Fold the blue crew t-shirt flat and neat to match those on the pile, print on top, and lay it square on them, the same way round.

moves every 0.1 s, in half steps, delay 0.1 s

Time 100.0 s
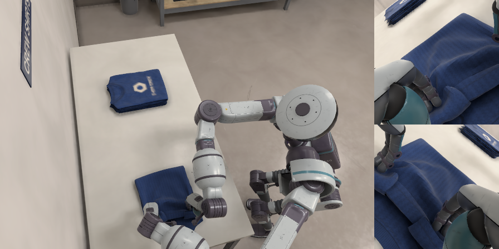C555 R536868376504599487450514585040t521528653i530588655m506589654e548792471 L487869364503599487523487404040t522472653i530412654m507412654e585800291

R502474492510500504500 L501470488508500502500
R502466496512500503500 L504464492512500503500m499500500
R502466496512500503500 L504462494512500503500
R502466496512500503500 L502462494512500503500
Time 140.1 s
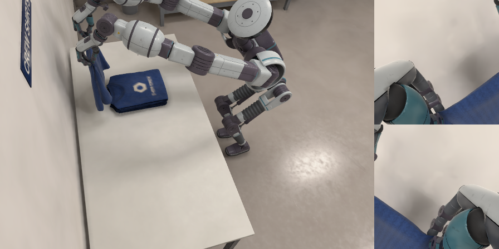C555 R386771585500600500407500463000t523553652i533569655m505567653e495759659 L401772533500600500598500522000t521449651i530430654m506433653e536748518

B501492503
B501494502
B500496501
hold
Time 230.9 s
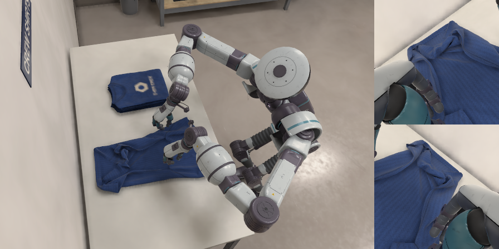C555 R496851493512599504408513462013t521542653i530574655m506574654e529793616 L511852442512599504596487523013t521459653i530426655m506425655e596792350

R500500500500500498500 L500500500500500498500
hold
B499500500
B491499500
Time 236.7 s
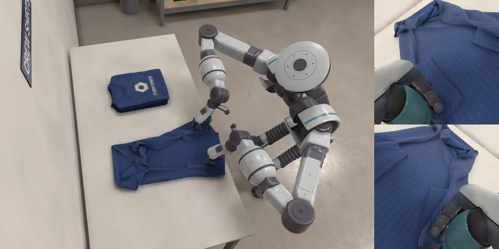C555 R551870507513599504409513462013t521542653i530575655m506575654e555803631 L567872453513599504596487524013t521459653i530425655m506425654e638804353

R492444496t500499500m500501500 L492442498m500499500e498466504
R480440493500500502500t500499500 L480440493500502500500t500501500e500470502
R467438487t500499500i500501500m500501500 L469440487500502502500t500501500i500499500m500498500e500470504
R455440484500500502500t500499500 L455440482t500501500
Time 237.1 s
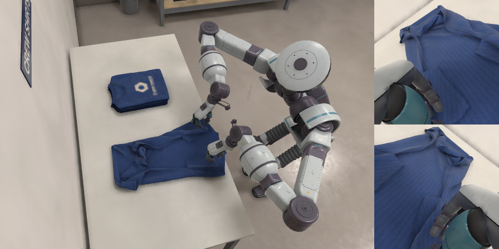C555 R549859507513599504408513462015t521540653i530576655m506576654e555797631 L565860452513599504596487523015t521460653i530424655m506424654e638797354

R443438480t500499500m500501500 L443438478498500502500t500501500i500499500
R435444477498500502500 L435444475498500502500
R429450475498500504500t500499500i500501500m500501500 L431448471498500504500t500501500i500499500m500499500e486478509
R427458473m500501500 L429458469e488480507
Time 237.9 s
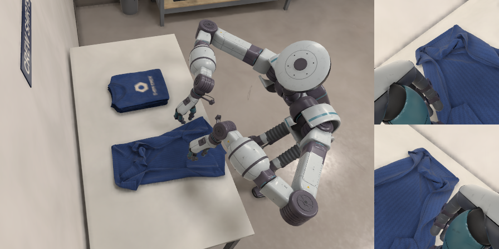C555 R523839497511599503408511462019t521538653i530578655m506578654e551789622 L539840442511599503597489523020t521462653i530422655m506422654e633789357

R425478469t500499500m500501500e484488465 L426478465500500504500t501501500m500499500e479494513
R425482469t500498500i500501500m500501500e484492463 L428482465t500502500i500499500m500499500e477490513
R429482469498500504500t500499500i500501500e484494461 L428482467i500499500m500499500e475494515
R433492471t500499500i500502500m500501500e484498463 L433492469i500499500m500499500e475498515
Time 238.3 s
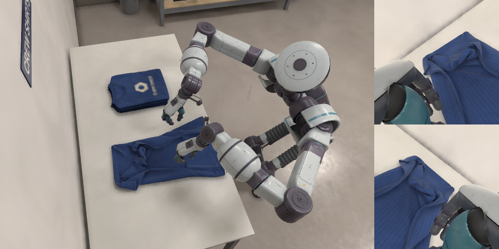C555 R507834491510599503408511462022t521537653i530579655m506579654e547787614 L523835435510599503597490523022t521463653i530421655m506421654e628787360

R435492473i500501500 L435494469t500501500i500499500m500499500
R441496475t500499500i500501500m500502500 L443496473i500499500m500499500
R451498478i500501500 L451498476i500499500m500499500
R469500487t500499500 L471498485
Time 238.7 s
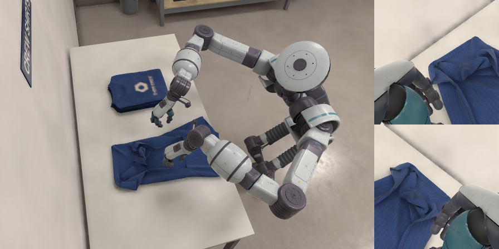C555 R493832486510599503408510462024t521536653i530580655m506581654e544786606 L510834428510599503597490523025t521465653i530420655m506419654e622787363

hold
hold
L502498502498500502500
L500500500
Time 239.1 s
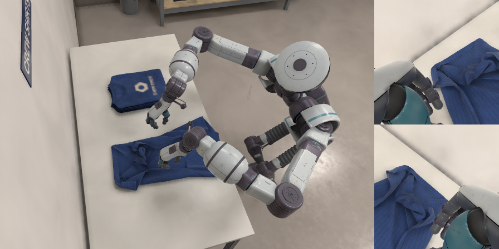C555 R489832484509600503408509462026t521535653i530581655m506582654e543787603 L506833426509600503597490523025t521465653i530419655m506419654e621788364

hold
hold
hold
R490504492500506502500 L496500492
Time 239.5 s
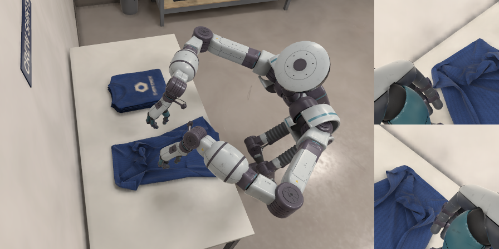C555 R489832484509600502408509462026t521535653i530581655m506582654e543787604 L506833426508600502597491523025t521465653i530419655m506419654e621788364

R479510485500510502500m500499500 L489502482500498502500
R471516479500512502500 L483504475
R467518477500514502500 L481506473500498502500
R465520476500516504500 L481504475500498504500
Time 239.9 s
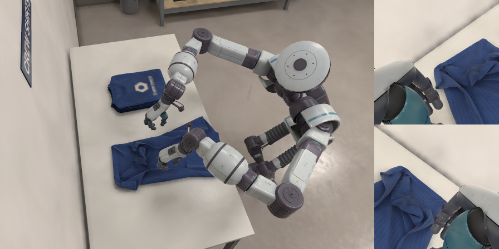C555 R485834482508600502406508467026t521535653i530581655m506581654e542787600 L504834423508600502597492524025t521465653i530419655m506419654e621789364

R463520476500516504500 L481504473e504498498
R463522474500518504500 L479506469498498504500
R461522474500520506500i500499500 L475506467498498504500i500501500m500501500
R461526472500520506500 L473512467498498504500
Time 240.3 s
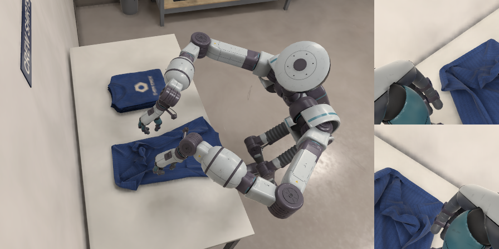C555 R477838477507600501403507479026t521535653i530581655m506581654e539789591 L500835417506600502597494525025t521465653i530419655m506419654e621789364

R459528472500520504500 L472510465498498504500
R459530472500522504500 L473510467498498504500
R459530472500522506500t500501500 L471510469498498504500t500499500
R459528472500522506500 L471514469498498504500
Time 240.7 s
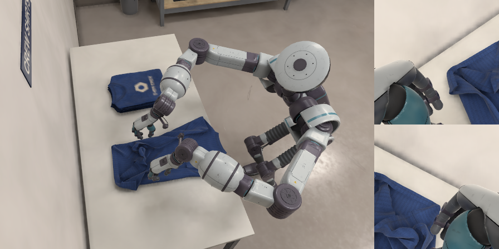C555 R469844471505600500400505494025t521535653i530580655m506581654e537791580 L494837411503600501596497527025t521465653i530420655m506420654e620791364

R461528474500522506500 L471514469498498504500e492506504
R461530476500522506500 L469514471498496504500e490502506
R463532476500522506500m500499500 L469512473498496504500
R463530476500524504500 L469514475500496502500
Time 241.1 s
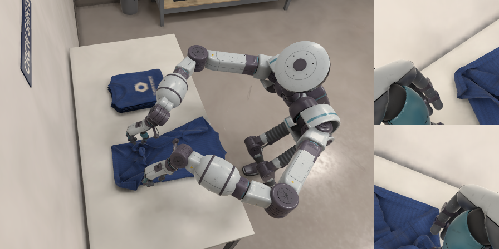C555 R460850465502600500400502510024t521536653i530580655m506581654e536793568 L487840404501600500596499528024t521464653i530420655m506420654e618792365

R463528474500526502500 L469514473500494502500
R463526474500526502500 L471516475500494502500
R467528477500526502500i500499500 L471518477500494502500t500499500
R475528483500524502500 L473518479t500499500m500501500
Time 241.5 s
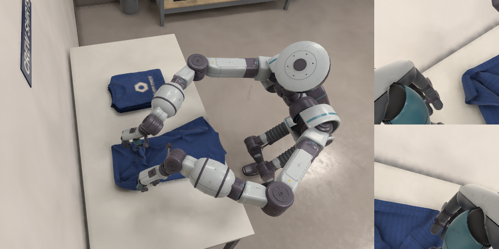C555 R452856460501600500404501528024t521536653i530580655m506580654e536797554 L481843399500600500595500532024t521464653i530420655m506420654e614794368

R481532489500522502500 L473516481498496500500t501500500
R490538494502516502500 L477514485498496500500t500501500e485498513
R496546498t500501500m500501500 L477514487500496500500t500501500i500501500
R500550500500502502500m500499500 L481512487500496502500t499500500
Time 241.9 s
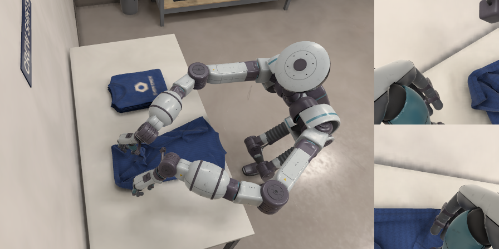C555 R448863458501600500409501542023t521536653i530579655m506580654e538801543 L475846395500600500594499535023t522463653i530420655m506421654e610796371

R500548500m500499500 L484512491t500499500
R500532500 L490508494
hold
hold
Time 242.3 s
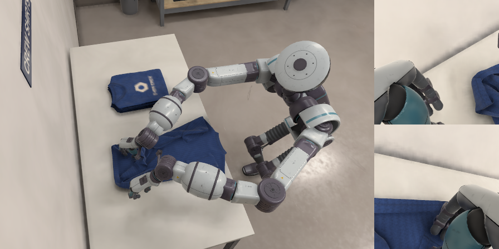C555 R448872458500600500410500543022t521537653i530579655m506579654e538806542 L472849393500600500593500536022t521463653i530421655m506421654e608797372

R502498500
hold
hold
hold
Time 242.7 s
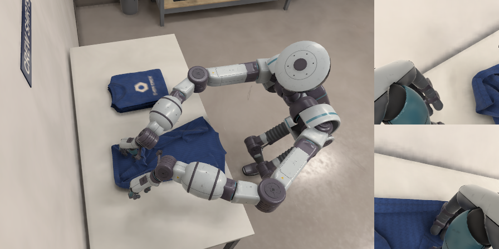C555 R448872458500600500410500543022t521537653i530579655m506579654e538806542 L472848393500600500593500536022t521463653i530421655m506421654e608797372

R500502500
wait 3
R500502500
hold
R500502500
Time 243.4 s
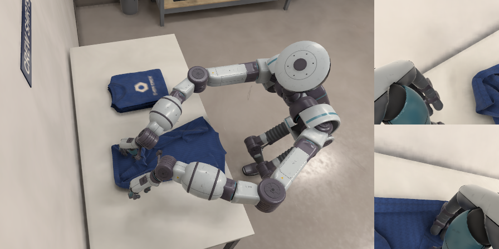C555 R448872458500600500410500543022t521537653i530579655m506579654e538806542 L472849393500600500593500536022t521463653i530421655m506421654e608797372

hold
hold
R500502500
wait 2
R500502500
Rt500502500i500498500m500499500
Rt500505499i500497499
Rt501512497i500492498m500497499
Rt502517495i500489497m500495498
Rt502517495i500489497m500494498
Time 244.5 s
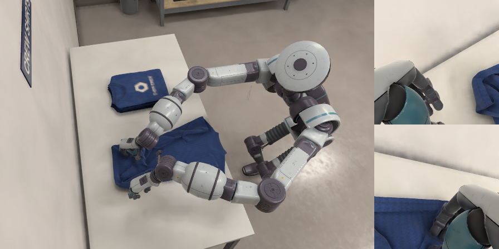C555 R448873458500600500410500543014t522542652i530575654m506578654e538806542 L472848393500600500593500536022t521463653i530421655m506421654e608797372

Rt502516494i500490496m500494498
Rt502518492i499487495m500494498
Rt502518492m500495498
Rt502520491i500484494m500495498
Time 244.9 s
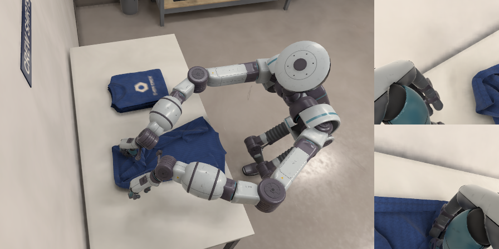C555 R448873458500600500410500543000t523552650i530571653m506570651e538806542 L472849393500600500593500536022t521463653i530421655m506421654e608797372

Rt503522490i500482493m500495498
Rt503523490i500481493m500494499
Ri499481492
Rt504523490i499480492m501494498
Ri498479491m501493497
Rt504523489
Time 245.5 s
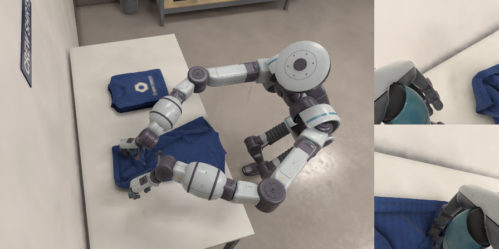C555 R448873458500600500410500543000t521556649i531570654m506568652e538806542 L472848393500600500593500536022t521463653i530421655m506421654e608797372

Rt505523489
hold
Ri501478491
hold
Rm500493497
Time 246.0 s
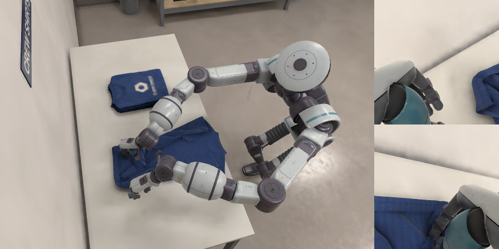C555 R448873458500600500410500543000t521556649i530569654m506567652e538806542 L472849393500600500593500536022t521463653i530421655m506421654e608797372

Rt505523489
Rm501492497
Rt504523489
R500498500i497479491
R498486500t504524489
R498472502i498478490
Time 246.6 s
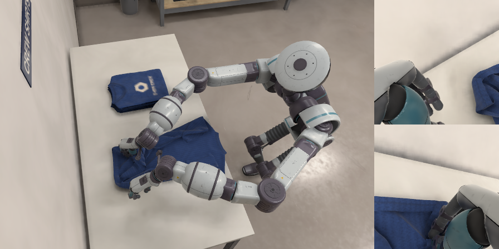C555 R448872458500600500410500543000t521557649i529569654m506566652e538806542 L472849393500600500593500536022t521463653i530421655m506421654e608797372

R496462502m500492496
R496460504t506525488i502477489m500491496 L500498502
R494462506500496500500i503477490 L496500508
R490464510500492500500 L491502514500502500500t500501500
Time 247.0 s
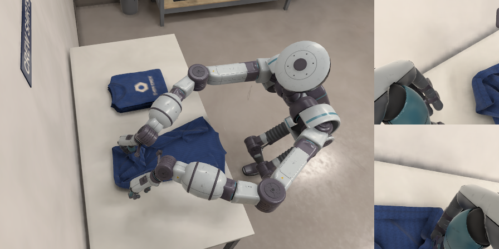C555 R447865458500600500410500543000t519556650i525569654m505566653e538802542 L472848393500600500593500536022t521463653i530421655m506421654e608797372

R487466519500490498500 L485504523500504500500
R483468525500488498500t504522489i493483492m501492496 L483504525500504500500i500499500m500499500
R479470531500488500500i493487494m501491496 L483506529500504500500
R478472535500488500500i495485493 L483508529500504500500
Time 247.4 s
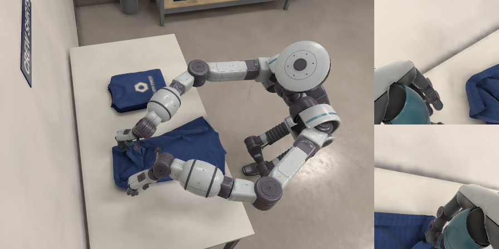C555 R444858462500600500407500536000t520563648i532562653m505566653e537799547 L469849398500600500594500534023t521464653i530420655m506420654e606797375

R480478537498488500500i497482491m502489495 L483512531500506500500
R480484537498488500500t507519490i496485492 L483514533500506500500t500501500e481500517
R480490537500488500500 L483518533500506500500
R480492535500488500500m501490495 L481516531500506500500
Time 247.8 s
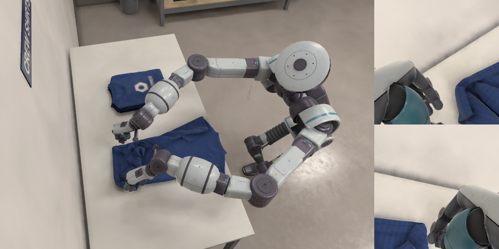C555 R440854470500600500404500528000t517564647i529560652m505566654e536797555 L466852404500600500595500530024t521464653i530420655m506420654e602798378

R482494535500490500500i501485493 L483520531
R482496535500490500500 L485524529i500499500m500499500
R481498533500490500500 L487528527
R483498531498492500500t509517492i502487494m502490496 L489528525
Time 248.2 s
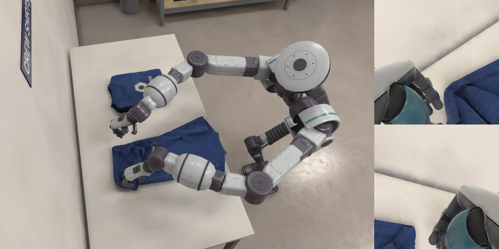C555 R436852478500600501402500520000t516564647i528559652m504567654e536796562 L462856410500600500596500528025t521465653i530419655m506419654e598800382

R487500527498494500500t507510495i502492496m502493497 L491526520
R489500525500494500500t504503498i500497499m501496499 L493524516
R493500512t501496501i497504502m500498500 L494514510
R498500504t500489503i500506503m500501501
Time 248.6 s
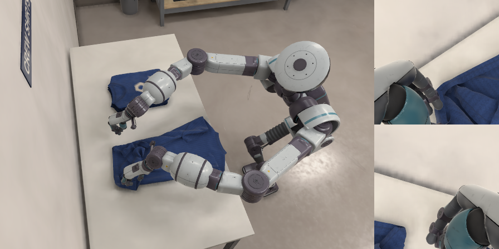C555 R433852483500600500401500515000t519564647i532559652m505566654e536797567 L460861415500600500596500528025t521465653i530419655m506419654e595803385

Rt500488503i501507503 L500500498
Ri502507503m500502501
Rt499489503i502508504
Rt499489503i502508504 L500508502
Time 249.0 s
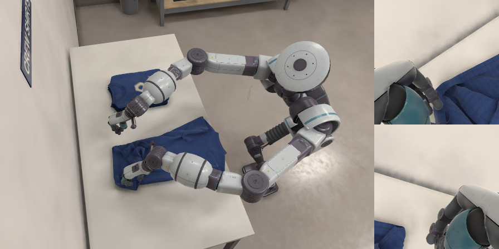C555 R433852483500600500401500515000t518561647i532559653m504566654e536797568 L460862415500600500596500528025t521465653i530419655m506419654e595803385

Ri503508503m499503502 L500516502e502500500
Rt498489503i503509503 L502524502
Rt498489502 L502524500
R500500500t501501499i500499500m500498499 L502528502
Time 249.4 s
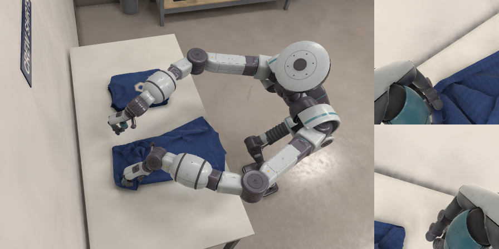C555 R433852483500600500401500515000t516552649i535566656m504568656e536796568 L461865415500600500596500528025t521465653i530419655m506419654e595804385

Rt504518494i498488495m501493497 L500526502
Rt506529488i496480490m502489494 L500524502
Rt505525489i495484491 L502520502
Rt502513494i497496498m502493496 L502512500
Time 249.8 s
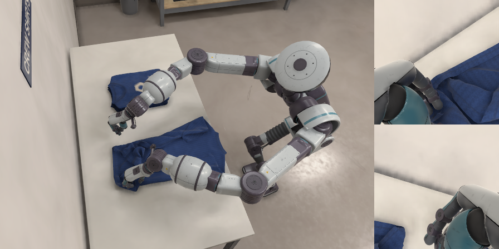C555 R433852483500600500401500515000t520565645i534554651m504565654e536796568 L461870415500600500596500528025t521465653i530419655m506419654e595807385

Rt500502499i499502501m501496498
Rt499496501i499505502m501498499
Rt498490503i499507503m501500500
Rt497485505i500509504m501502501 Lt500499500i500502500m500502500
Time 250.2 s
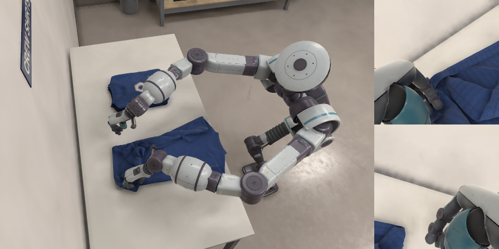C555 R433852483500600500401500515000t520566645i534558652m504565654e536796568 L461871415500600500596500528025t521465653i530419655m506419654e595808385

Lt501496499m500501499
Rt497486504i502507502 Lt501490498i500506499m500503499
Rt497486504i502507502 Lt501486497i500508498m500504499
Rt496486503i503508502 Lt501486496i500509497m500505499
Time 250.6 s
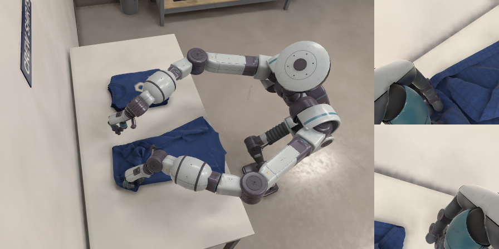C555 R433852483500600500401500515000t519564645i533559653m505566654e536796568 L461871415500600500596500528015t522458652i530424654m506421653e595808385

Rt496487504 Lt501484494i499510496m500506498
Rt496487504 Lt501487495i499509497m500506498
Rt496478505i503509504m500500501 Lt502488496i500509497
Rt496479505 Lt502484494i500513496m501505499
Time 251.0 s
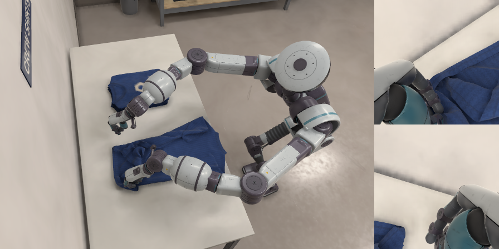C555 R433852483500600500401500515000t520562644i534560653m505565654e536796568 L461871415500600500596500528000t522448649i529429652m506428652e595808385

Rt496483504 Lt503480491i500516494m501506498
Rt500492502i498499500 Lt503479490i499517493m500506498
Rt502496502i497499500 Lt503477490i499518493m500506498
Rm501499500
